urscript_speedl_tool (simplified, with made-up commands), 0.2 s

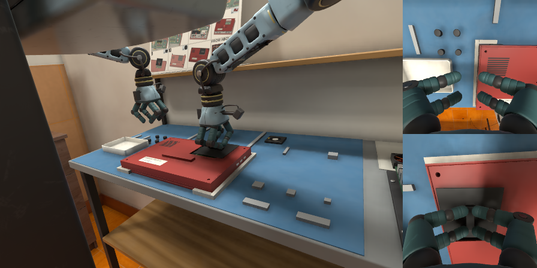R 20 237 589, 0 100 0, -60 0 -80, 4, tips 19 -10 108, 19 11 108, -19 11 108, -19 -10 108. L -195 175 740, 0 100 0, 82 0 -57, 23, tips 19 20 109, 19 -20 109, -19 -20 109, -19 20 109. Base. Camera 1073, -3 30 95, 99 11 0

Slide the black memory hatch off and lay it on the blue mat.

right: speedl(in_tool([0.005, -0.001, -0.008, 0.00, 0.00, 0.00]), a=5)
right: rq_move(255)
right: set_thumb([0.000, 0.000, 0.000])
right: set_index([0.000, -0.005, -0.005])
right: set_middle([0.000, -0.005, -0.005])
right: set_ring([0.000, 0.005, -0.005])
left: speedl(in_tool([0.000, 0.000, 0.000, 0.00, 0.00, 0.00]), a=5)
left: rq_move(201)
left: set_thumb([0.000, 0.000, 0.000])
left: set_index([0.000, 0.000, 0.000])
left: set_middle([0.000, 0.000, 0.000])
left: set_ring([0.000, 0.000, 0.000])
set_base([0.000, 0.000, 0.00])
